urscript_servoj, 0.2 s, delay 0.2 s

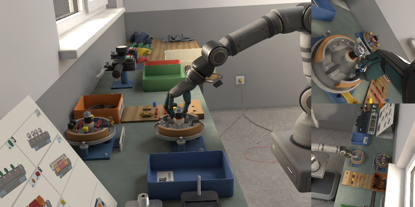R joints 30 5 41 108 -15 29 9, 523 75 68, 7 -7 -99, 98 17 6, 15, tips 12 25 105, 20 51 105, 5 54 105. Torso joints 411. Base. Camera 568 1071 463, 2 -94 -34, -100 0 -5
servoj([0.5214, 0.0824, 0.7160, 1.8798, -0.2596, 0.5037, 0.1600])
rq_move(208)
set_thumb([0.012, 0.025, 0.105])
set_index([0.020, 0.051, 0.105])
set_middle([0.005, 0.054, 0.105])
set_torso([0.411])
set_base([0.000, 0.000, 0.0000])

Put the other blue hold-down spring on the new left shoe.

servoj([0.5301, 0.0668, 0.7196, 1.8548, -0.2227, 0.5381, 0.1266])
rq_move(205)
set_middle([0.005, 0.055, 0.105])
set_base([0.000, 0.000, 0.0001])
